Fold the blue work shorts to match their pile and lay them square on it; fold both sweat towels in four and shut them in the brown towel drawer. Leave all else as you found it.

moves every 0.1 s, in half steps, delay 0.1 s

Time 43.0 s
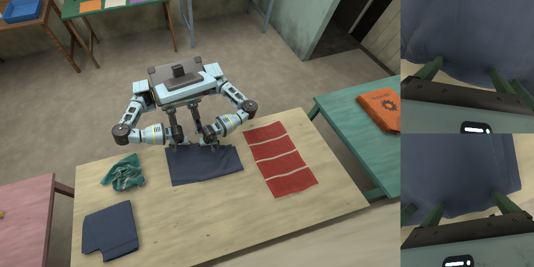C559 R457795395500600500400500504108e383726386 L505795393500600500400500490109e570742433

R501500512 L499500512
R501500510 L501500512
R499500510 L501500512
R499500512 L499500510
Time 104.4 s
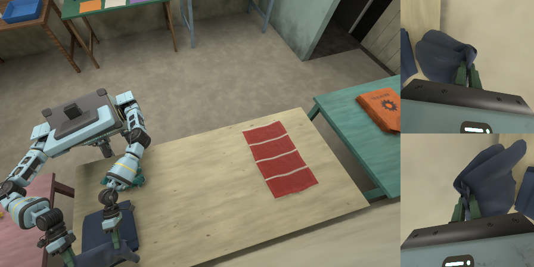C559 R356737234543546422484588544012e263722306 L402737250519546413516412456007e414715372

R491540521506498502500 L489538521504500502500e514496507
R489536521506498502500 L491538523506500504500
R487536523506500504500 L490536525506500504500
R488536525506500504500 L490536527506498504500
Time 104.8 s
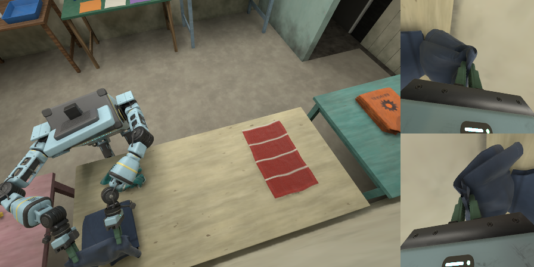C559 R354745238542550425482586548012e259725306 L400745255518550415517414453007e417715373

R490536527506500502500 L490536527506498502500
R490534529506500502500 L490534529506500502500
R488534531506500504500e480502503 L490534531506500504500
R488534533506500504500 L488534533506500504500e524522504
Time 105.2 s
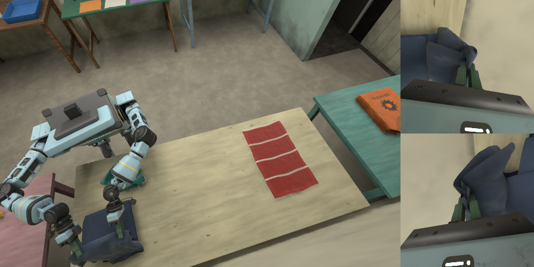C559 R352752244542554427482584551012e256727306 L397752261517554417519416449007e420715375

R490532533506500502500 L488534533506500504500e528530506
R490532533506500502500 L490532533506500502500e529532508
R488532533506500504500 L490530533506500502500e527532508
R488532535506498504500 L488532533506500504500e522536505
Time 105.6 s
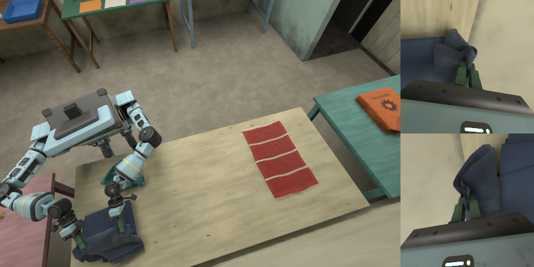C559 R349760252541558429480581555012e252728306 L395760269516558420520419445007e427722377

R488532535506498502500 L488532533506500504500e522536507
R488532533506500502500e488506501 L490532535506500502500e520538505
R488530533506500504500e490506501 L490530533506498502500e516538505
R488530535508500503500 L488532533506498504500e516540507
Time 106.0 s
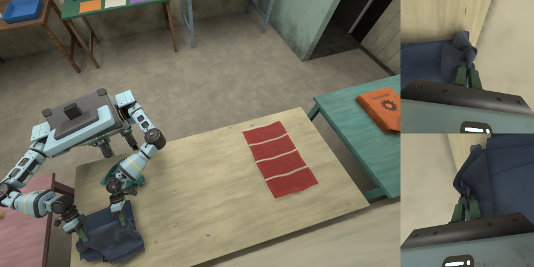C559 R347766258540561432479579558011e250730307 L392766275515561422521421442007e431728378

R488532535508500503500 L488532533508500503500e512540503
R488530533508500503500 L488532535508500503500e512542505
R488530533508500503500 L488532535508500503500e510544505
R488526535508500503500 L488526535506500504500e508540505
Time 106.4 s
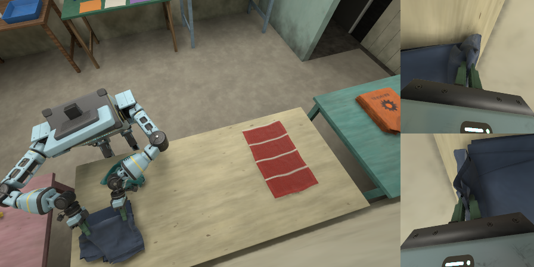C559 R344773266538566435477575563011e247732307 L389773283514566426523425438007e434739379

R488530535508500503500 L486530535508500503500e506544506
R488528533508500501500 L488526533508500501500e504542506
R490524529506500502500 L490522529506500502500e502538506
R491518523506500502500 L491518523504500502500e502526504
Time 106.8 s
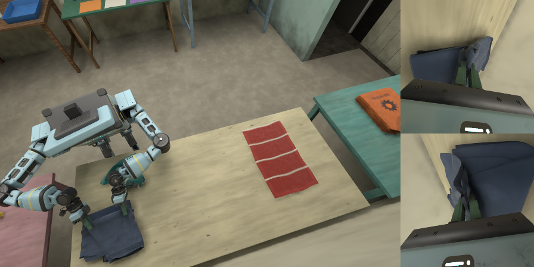C559 R342779273537570439476571566011e245733307 L387779289513570429524429434007e435746380

R495512516 L495512514504500502500e500520502
R497506510 L497508510e500516502
R498502504 Le498512500
hold
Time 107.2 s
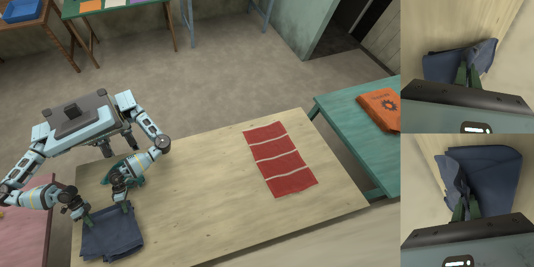C559 R341781276537571440476570567011e244734308 L386781292512571431525430433007e436751381

hold
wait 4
R496500502502500502500 L498500502
R494502504 L494502504502500502500e494514498
R489502509502498502500 L489504509504500502500e490524497
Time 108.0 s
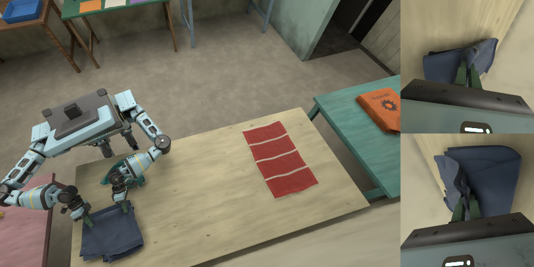C559 R340781276536571440475569568011e244734308 L386781293512571431525430433007e435753381

R485504513504498502500 L485506513e490522497
R483506515504500502500 L485506517504500502500e494516498
R483506517504500502500 L485506517504498502500e494516498
R485508521504500502500 L485508519504500502500e492522499
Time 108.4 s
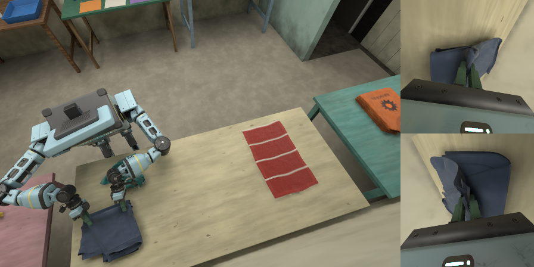C559 R337782278536573442474568569011e242734308 L383782295512573432525432431007e434757381

R487508521506500502500 L487510521506500502500e494524502
R491510521506500502500 L493508520506500502500e494522502
R493508516504500502500 L493508518504500502500e496520504
R495508514504500502500 L495508514504500502500e496520502
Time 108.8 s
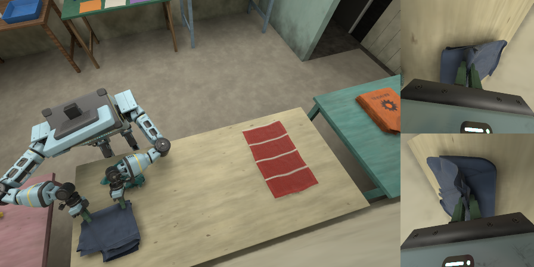C559 R335784282536575444474565571011e239735309 L380784299511575435526435429007e433761381

R499504510 L499504508e496518502
hold
L500500502
hold
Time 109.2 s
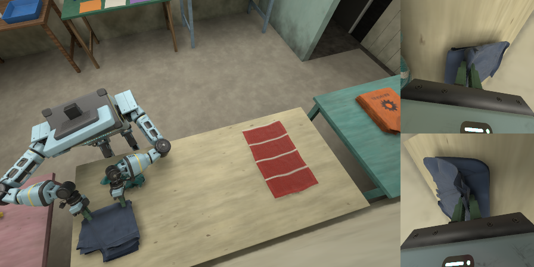C559 R334785284535576445473564572011e239735309 L380785301510576436526436428007e432765382

hold
R498500500500500500521 L500500500500500500525
hold
hold
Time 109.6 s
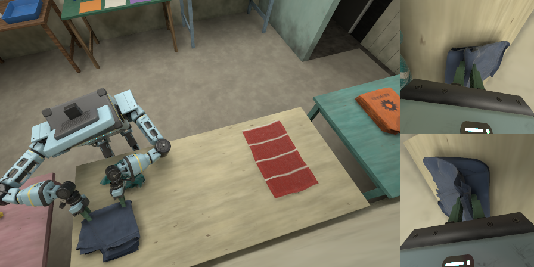C559 R334785284535576445473564572032e239735309 L380785301510576436526436428027e432765382

hold
L500500500
R500500504 L498500504
R497500508500500500504 L497498510500500500504
R493498520502500502500 L493496520502498500500
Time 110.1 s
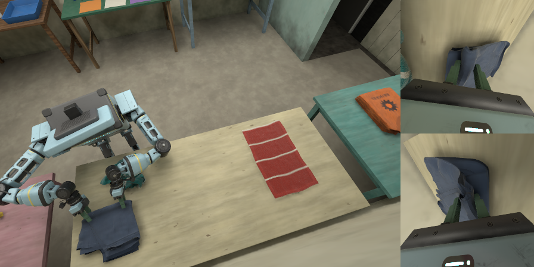C559 R334785285535576445473564572033e239735309 L380785302510576436526436428032e432765382

R488496531506500502503 L490494531504498502504
R485490541508500503500 L485490541506500504500
R483484545508500503504 L485486545510500503504
R486478539510500503500 L486480537510500503500e500486494
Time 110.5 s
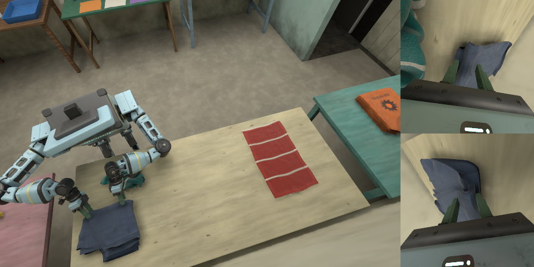C559 R331783292534579449472560575043e237734310 L377783309509579439528439426044e432765382

R492474527510500503505 L490476527510500503504e500480492
R495470518510500503500 L493468520510500503500
R495464516510500503504e500468506 L493462516510500503504
R495456514510500505500e498468504 L495456514510500503500
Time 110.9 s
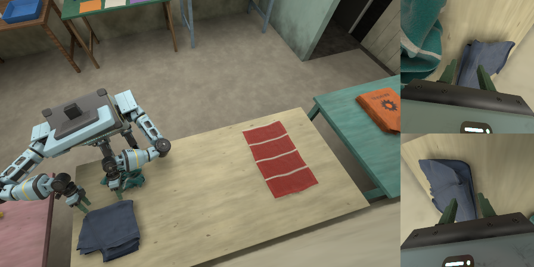C559 R329777298532583455471554579052e236729311 L375777315507583445529446421052e432761380

R495450512510500505504e502472504 L495452514512500503504
R497444510510500503500 L497444510510500503500
R497442508510500503503 L497444508510500503503
R498444506508500503500 L496444506508500503500e495448488
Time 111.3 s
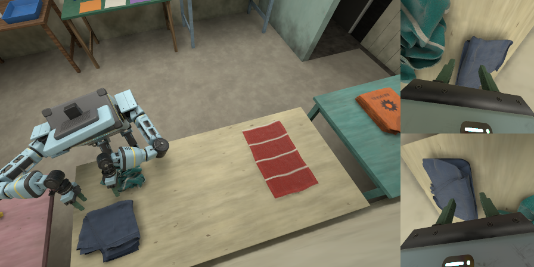C559 R328768300529587460469548582056e237725312 L374768317505587451530452418056e430756377

R500452504508500503500 L498452504508500501500e502440494
R500466502 L502466502506500502500e506450500
R500480500 L500480500e502468500
R500490500 L500490500e500484500
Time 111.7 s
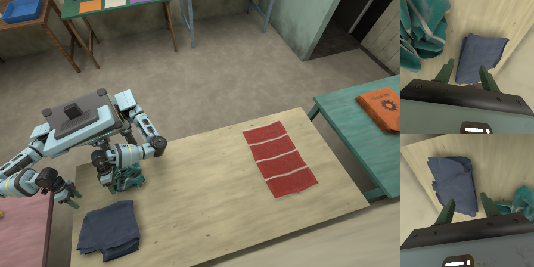C559 R328757302527590465468542585059e238720313 L373757318503590456531458415059e430744376

R500496500500500500500
hold
hold
hold
L500500500502502498500e500492500
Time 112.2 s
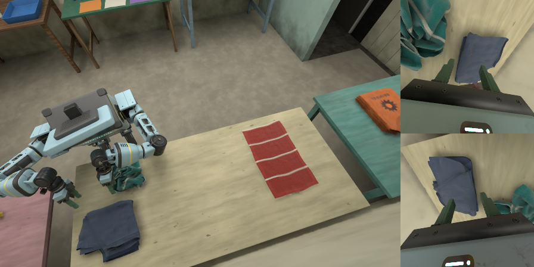C559 R328756302527590466468542585059e238719313 L373756318503590456531458415059e430743376

R502500498502498502500 L500500500502506498500e508484505
R502500498502496504500 L502500502502514496500e513478509
R502502498500496504500 L500502504504520494500
R504502498500494504500 L500502506505526490500e508476507
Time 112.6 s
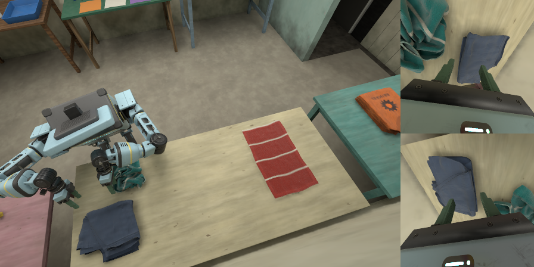C559 R328756301526591467466541585059e239719312 L374756319502590457524458412059e431740377

R504504496502492506500 L500502506505530490500e515468513
R504504496502492506500 L502502508505532490500
R504504496502492506500 L500504508507534488500
R504502496502492508500 L500504508507534488500
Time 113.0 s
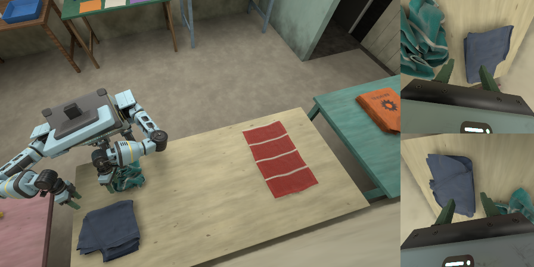C559 R329757300524592470459538583059e241719312 L374757320500592462496462408059e434735379

R504504496502492508500 L500504508507534488500
R504504496500492506500 L502504508507534488500
R504504496500490506500 L500504508507534488500e504480506
R504504494502490508500 L500504508507534488500e504468508
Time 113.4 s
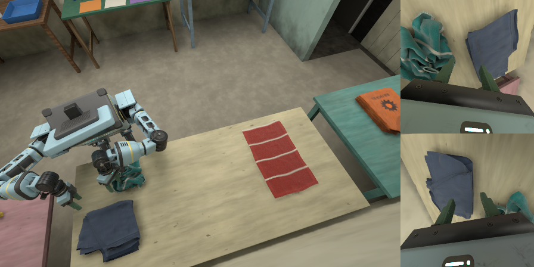C559 R330758299521594472451535580059e243719311 L374758322500594466469468410059e434733379

R504504494502492508500 L502504508507534488500e506480508
R504506496502492506500 L502504508507534490500e500490502
R504504496502492506500 L500504506507534490500
R504504496500492506500 L500504506505534488500
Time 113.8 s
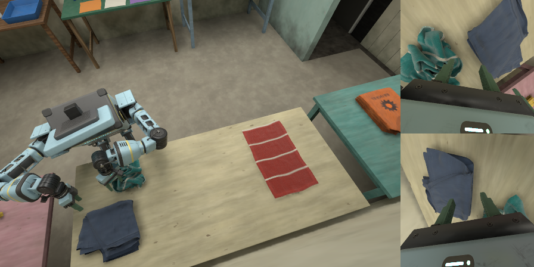C559 R331759298518595475445531578059e245719310 L374758324500596471447475419059e434730380

R504506496500492508500 L502508508507534488500
R504506494502492508500 L502506508507534488500
R504506494502492506500 L502504508507534488500
R504506496502492506500 L500504508505534488500e500482502
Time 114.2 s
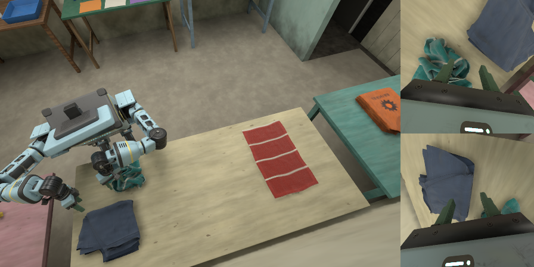C559 R332760297514596478438527574059e248719309 L374760325502597476424486437059e434730380

R504504496502492508500 L502504508505534488500e498468506
R504504496502492508500 L504504508507534488500e498476504
R506504496500490506500 L502504508507534490500
R504508496502490504500 L500508508507534492500
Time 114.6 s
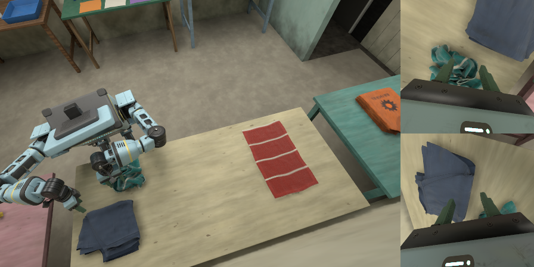C559 R332761296511597480433522571059e251719309 L375761327505598479411495455059e434726381

R504506494502490504497 L500506508505534492500
R504506494502490504500 L500506506504536494500
R506506496504490502497 L500506506504536496497
R506506496504490502500 L502508508506536498500
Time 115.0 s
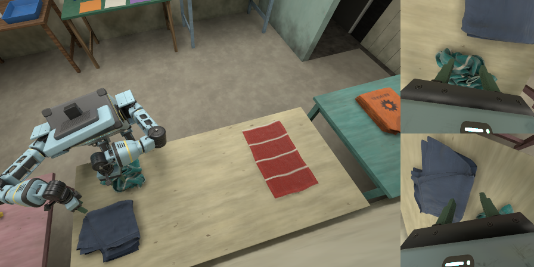C559 R333762295510598482427519566055e252720308 L375762328505598481402501481059e434727380

R506506496504490502500 L500508508506536496496
R506508496504490504500 L500506508506536496500
R504508496504490504497 L500506506506536496500
R504508496504488502500 L502508506506536498500
